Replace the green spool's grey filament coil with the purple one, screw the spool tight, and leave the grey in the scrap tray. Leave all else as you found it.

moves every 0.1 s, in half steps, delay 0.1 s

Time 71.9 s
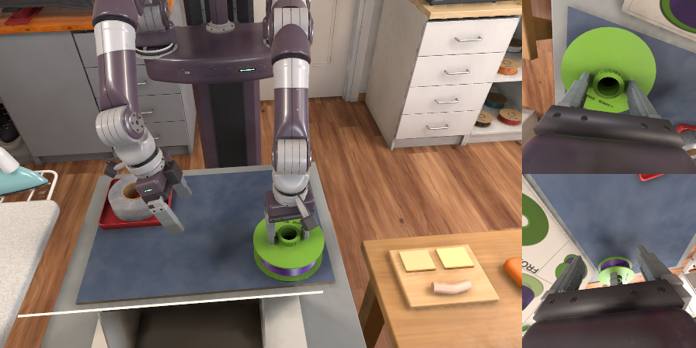C542 R458653388531595500501500600094e432559445 L514672386500600500402500481068e515579445

L500462503500484500526
L500440508500480500500
L499426521500478500500
L500428544500476500500
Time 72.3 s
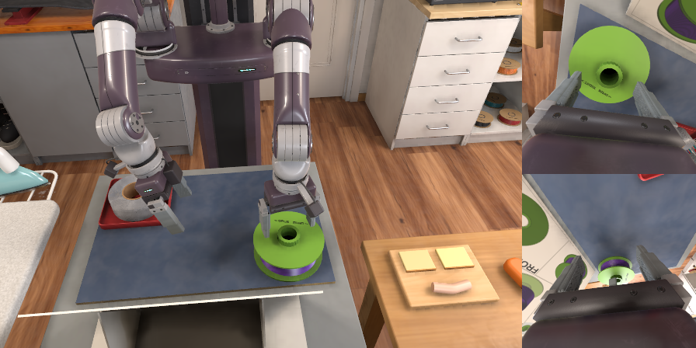C542 R458653388531595500501500600094e432559445 L514661388500600500405500467094e515568448

L501438566500474500500
L499450576500474500500
L499460576503478500500
L502468568503482500500
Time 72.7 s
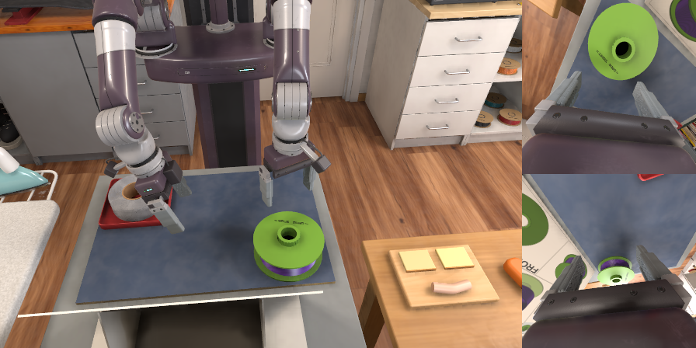C542 R458653388531595500501500600094e432559445 L514650403500600499413500450094e516549459

L502476557503484500500
L500482544503488500500
L500486533501492501500
L499490518
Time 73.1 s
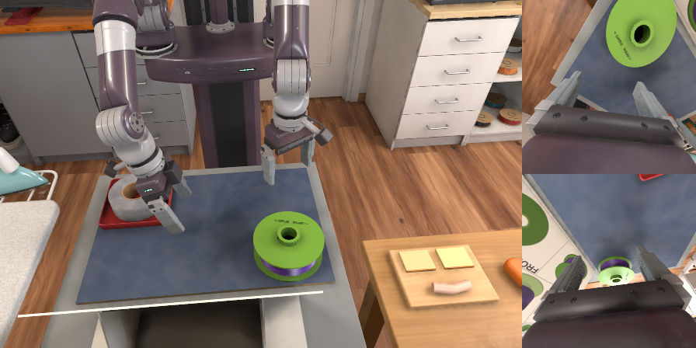C542 R458653388531595500501500600094e432559445 L514645413500600499418500442094e516542465

L500496508501498499500
hold
L500498503
hold
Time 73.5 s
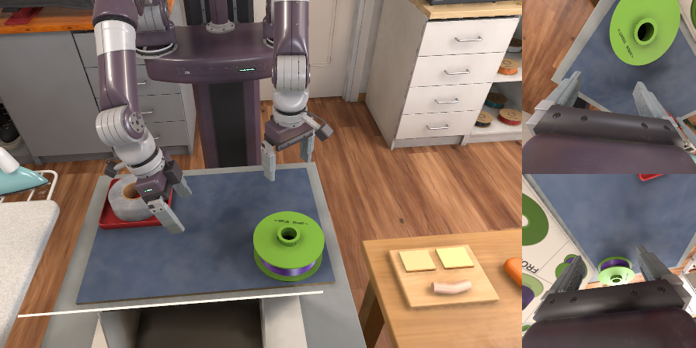C542 R458653388531595500501500600094e432559445 L515645414500600500419500441094e516541466

hold
hold
hold
hold
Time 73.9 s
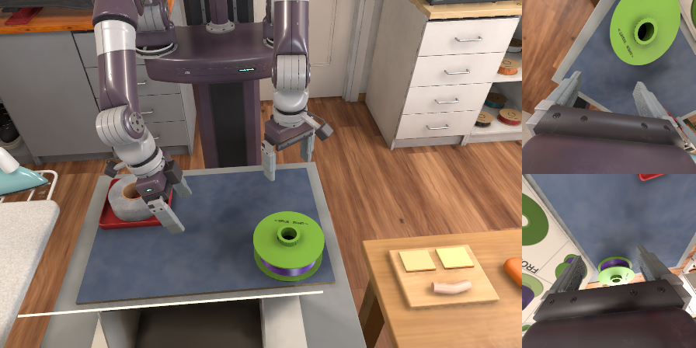C542 R458653388531595500501500600094e432559445 L515645414500600500419500441094e516541466

hold
hold
hold
hold
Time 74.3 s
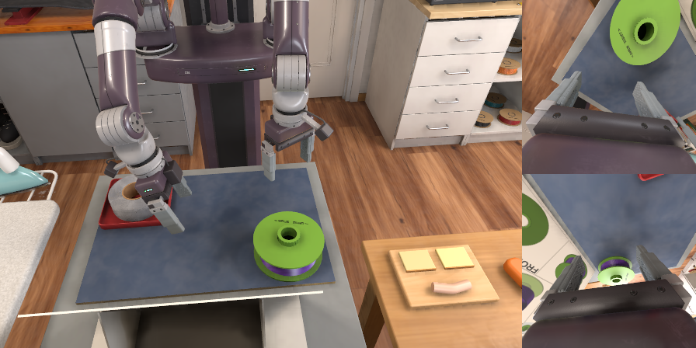C542 R458653388531595500501500600094e432559445 L515645414500600500419500441094e516541466

done
